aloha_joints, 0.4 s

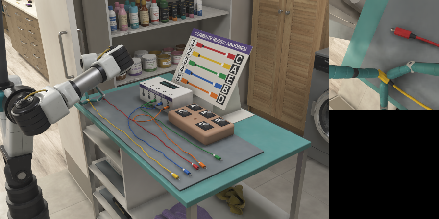R joints 113 -6 -111 81 -69 46 -3, 460 335 2, 5 42 -91, -10 -90 -42, 15, tips 0 -17 166, 10 6 166, -11 6 166. Torso joints 250. Base. Camera -175 -1384 832, 49 75 -44, 83 -56 -4
[1.979, -0.113, -1.934, 1.416, -1.198, 0.803, -0.058, 0.08, 0.000, -0.017, 0.166, 0.010, 0.006, 0.166, -0.011, 0.006, 0.166, 0.250, 0.000, 0.000, 0.000]

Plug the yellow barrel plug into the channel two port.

[1.993, -0.106, -1.918, 1.418, -1.186, 0.822, -0.061, 0.00, 0.000, -0.012, 0.164, 0.003, 0.002, 0.163, -0.004, 0.002, 0.163, 0.250, 0.000, 0.000, 0.000]
